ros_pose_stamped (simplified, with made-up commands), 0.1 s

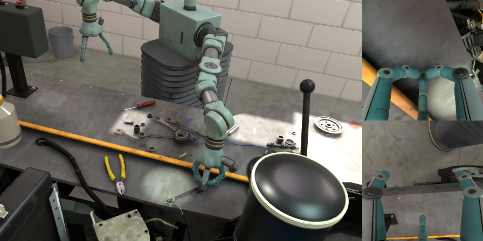R 507 -106 122, 0 0 -100, 0 100 0, 142, tips 0 -82 147, 71 41 147, -71 41 147. L 552 704 -18, 22 14 -97, 82 51 26, 13, tips 0 15 132, 12 -7 132, -13 -7 132. Camera 1146 1161 796, -56 -57 -60, -75 65 9
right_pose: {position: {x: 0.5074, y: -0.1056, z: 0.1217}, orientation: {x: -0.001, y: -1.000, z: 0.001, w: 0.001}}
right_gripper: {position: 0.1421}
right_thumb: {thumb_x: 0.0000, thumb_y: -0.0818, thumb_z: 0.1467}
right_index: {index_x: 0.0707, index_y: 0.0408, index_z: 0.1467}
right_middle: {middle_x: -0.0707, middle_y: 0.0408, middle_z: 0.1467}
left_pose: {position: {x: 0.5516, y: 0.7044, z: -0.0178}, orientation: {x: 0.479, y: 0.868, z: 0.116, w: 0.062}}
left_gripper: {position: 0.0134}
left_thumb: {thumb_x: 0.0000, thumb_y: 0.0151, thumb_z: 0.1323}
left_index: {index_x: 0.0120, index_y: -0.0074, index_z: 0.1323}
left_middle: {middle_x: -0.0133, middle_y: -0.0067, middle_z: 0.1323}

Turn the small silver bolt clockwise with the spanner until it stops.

right_pose: {position: {x: 0.5073, y: -0.1051, z: 0.1218}, orientation: {x: -0.001, y: -1.000, z: 0.001, w: 0.001}}
left_pose: {position: {x: 0.5518, y: 0.7009, z: -0.0144}, orientation: {x: 0.478, y: 0.868, z: 0.115, w: 0.064}}
left_gripper: {position: 0.0000}
left_thumb: {thumb_x: 0.0000, thumb_y: 0.0068, thumb_z: 0.1273}
left_index: {index_x: 0.0011, index_y: -0.0004, index_z: 0.1243}
left_middle: {middle_x: -0.0012, middle_y: -0.0011, middle_z: 0.1237}
